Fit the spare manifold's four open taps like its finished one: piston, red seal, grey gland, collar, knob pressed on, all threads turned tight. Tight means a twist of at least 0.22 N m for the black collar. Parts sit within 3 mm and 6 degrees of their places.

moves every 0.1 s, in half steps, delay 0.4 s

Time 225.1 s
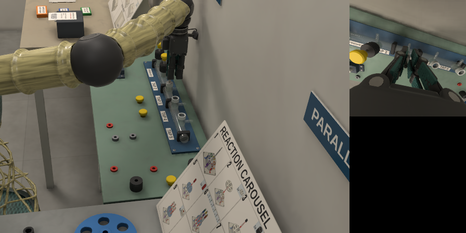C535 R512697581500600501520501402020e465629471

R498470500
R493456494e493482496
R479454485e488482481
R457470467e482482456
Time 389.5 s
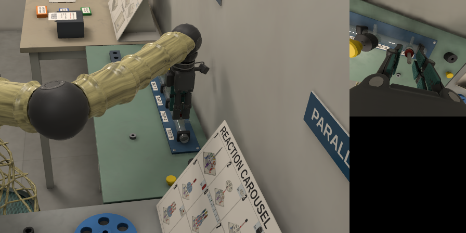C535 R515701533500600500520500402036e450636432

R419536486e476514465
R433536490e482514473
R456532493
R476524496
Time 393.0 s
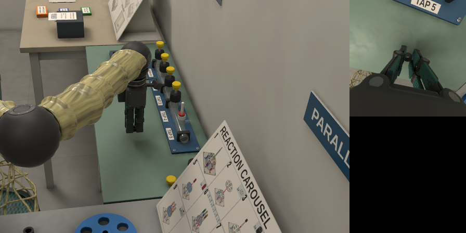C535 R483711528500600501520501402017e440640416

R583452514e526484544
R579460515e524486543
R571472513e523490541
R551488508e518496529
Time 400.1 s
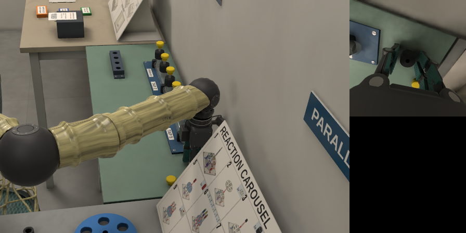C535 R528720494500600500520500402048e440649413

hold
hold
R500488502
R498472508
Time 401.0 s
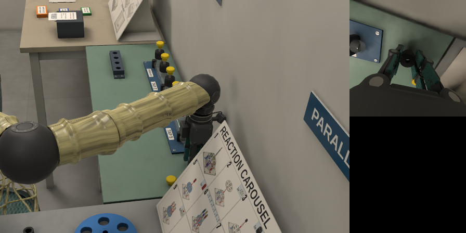C535 R528716495500600501520501402031e440648413

R481430576e521462542
R482434580e522462546
R482440580e523466549
R482454574e520472544
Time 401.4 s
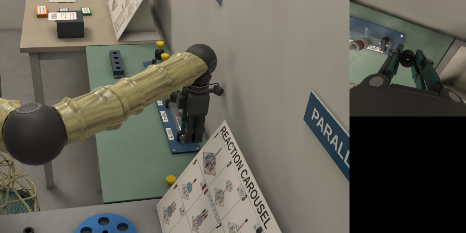C535 R524701509500600500520500402031e442641418

R484468564e518482537
R489490545
R495508521
R498512508
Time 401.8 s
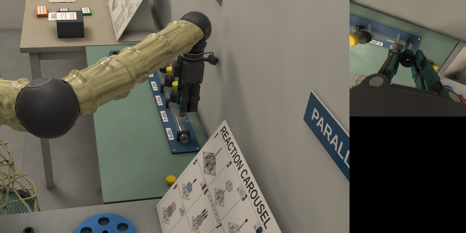C535 R520687526500600500520500402031e447633428

R500510502
hold
R500504500
hold
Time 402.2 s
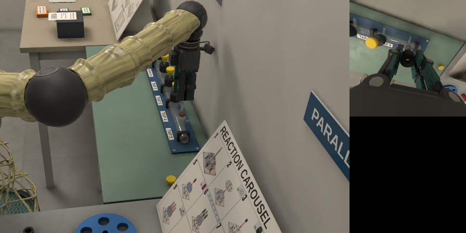C535 R518685534500600500520500402031e450630434

hold
hold
R500508502
R502520500
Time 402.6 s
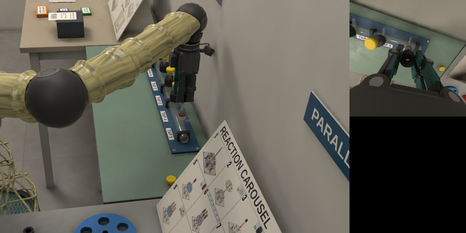C535 R518687534500600501520501402031e450631434

R502530500
R500530500
R498526501e505516497
R500522502
R500518500
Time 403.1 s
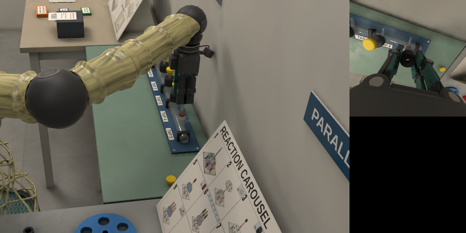C535 R519689534500600500520500402031e450632434

R500510500
hold
R500500502
hold
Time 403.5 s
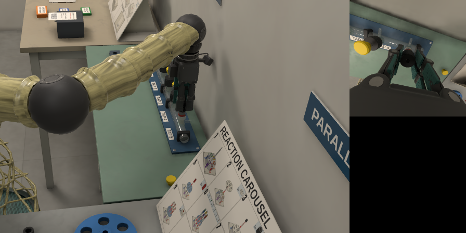C535 R519695534500600500520500402031e451634434

hold
R500506500
R500514500
R500520500
R500520502
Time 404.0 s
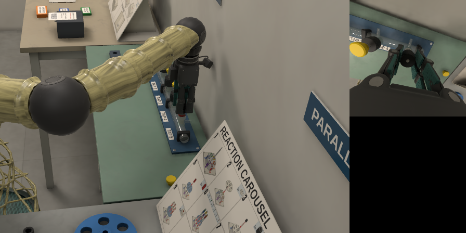C535 R519697534500600500520500402031e451635434

R498516501
R498510501500504500500e502510499
R498506501500520500500e502506500
R498506501500542500500
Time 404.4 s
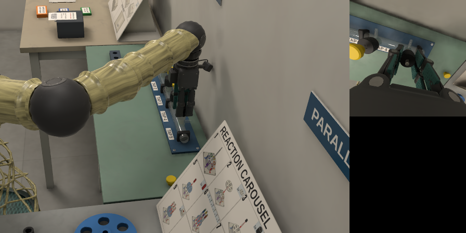C535 R519699534500600500520500402031e452636434

R498506500500570500500e498490501
R498506500500590502500
R498506500500602502500e497484505
R498506501500606502500e497488503
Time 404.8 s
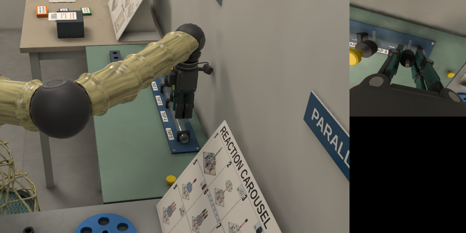C535 R519701534500600500510500400031e452637434

R498506501500606502500
R498506501500606502500e496478507
R498506501500606502500e497484505
R498506501500606502500e496482507
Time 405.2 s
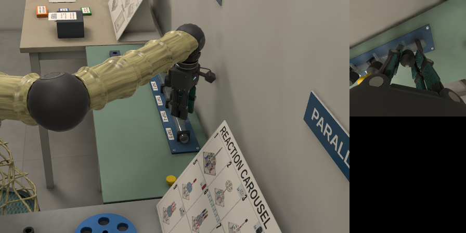C535 R519701534500600501445501417031e451633434

R498506501500594502500
R498506501500572502500e499486506
R498506501500524502510
R498506501500464502508
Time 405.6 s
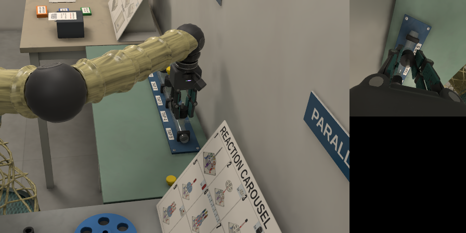C535 R519701534501600501402501481031e450629435

R500502502500422502500e505522495
R500498500500402500500
R500498500502396500500e504524491
R500498502502396500500e506528491
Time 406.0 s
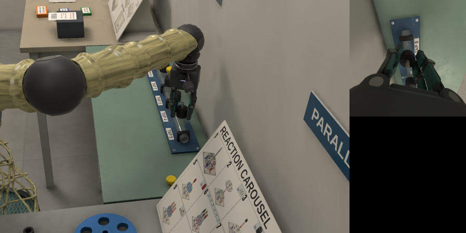C535 R518702534501600500401501515041e449625437

R500500500500396500500e506526493
R500500500500394500500
R500498500500396500500e505520495
R500498502500398498500
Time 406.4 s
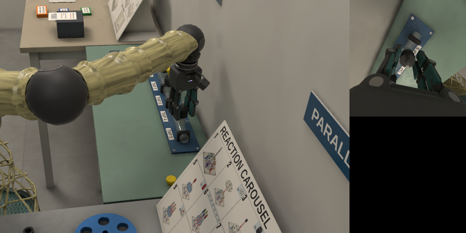C535 R518702534500600501417500445039e450630435

R500500500500398498500e503520495
R500498502500400500500e505522497
R500498502500400500500
R500500500500400500500e503516497
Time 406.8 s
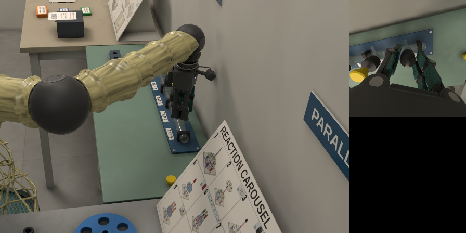C535 R519702534500600500472500404039e451635434

R500498500500400500500e505522497
R500500500500400500500
R500500502500400500500e502512499
R500498502500400498500e503518497
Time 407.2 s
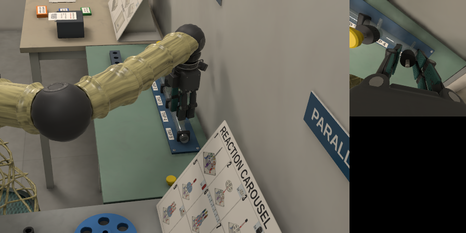C535 R519702534500600500554500416039e452638433

R500498500500400498500
R500500500500402500500e502514499
R498498501500406500500
R500500502500432500487e502512499
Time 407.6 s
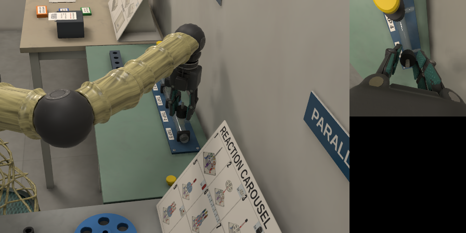C535 R519701534500600500597500477039e453642433

R500498500500500500500
R500500500500564500500e498494500
R500500500500592500500
R500500500500600500500e498488501
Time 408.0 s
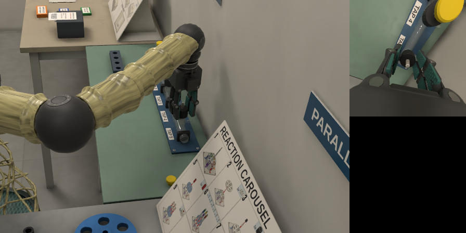C535 R519701534500600500589500546039e453645432

R500500500500602502500
R500500500500600502500e498486501
R498500500500600502500e498488501
R498500500500600502500e497484503
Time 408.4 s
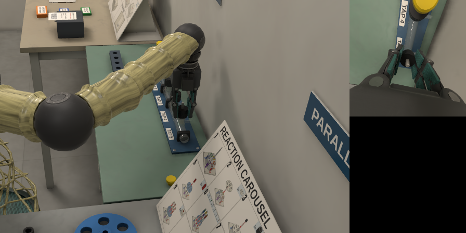C535 R519701534500600501600500502031e453644432

R498500501500600502500e497484503
R498500501500600502500e497484503
R498500501500600502500e499484506
R498500501500600502500
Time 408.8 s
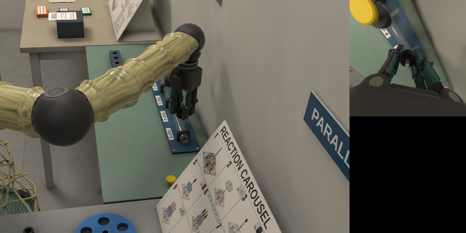C535 R519701534500600501573500432031e452641433

R498500501500600502500e497482505
R498500501500602502500
R498500501500604502500e497482505
R498500501500606502500
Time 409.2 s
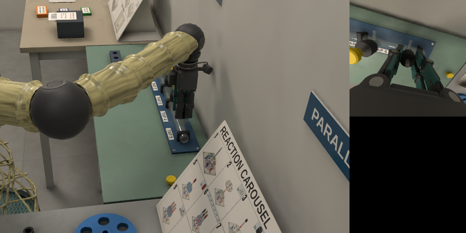C535 R519701534501600500516500401031e452637433

R498500501500606502500e497480505
R498500501500604502500
R498500501500604502500e496480507
R498500501500598502500
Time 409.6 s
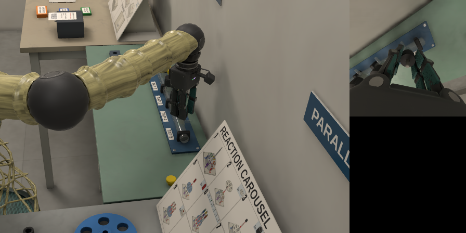C535 R519701534501600500434501425031e451633434

R498500501500588502500e496482507
R500500502500556502500
hold
hold
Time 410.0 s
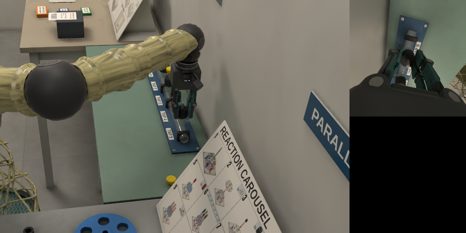C535 R519701534501600500400501494031e450628436

hold
R500500502501464502510
R500500502501424502508e506522493
R500500502500404500500e506528491
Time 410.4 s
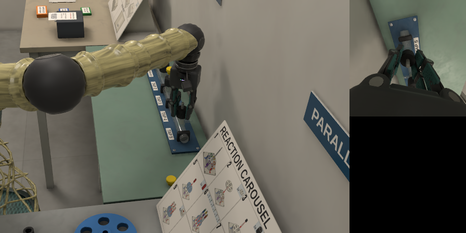C535 R519701534501600500404501527031e449625437

R500500500500398500500e506528491
R498500501500396500500
R500500500500396500500e504522493
R500498500500396500500
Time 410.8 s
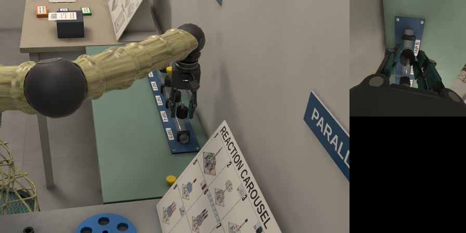C535 R519701534500600500400500490039e450627436

R500500500502396500500e504524493
R500498502502396500500e504522493
R500502500500398500500e505522495
R500500500500400498500
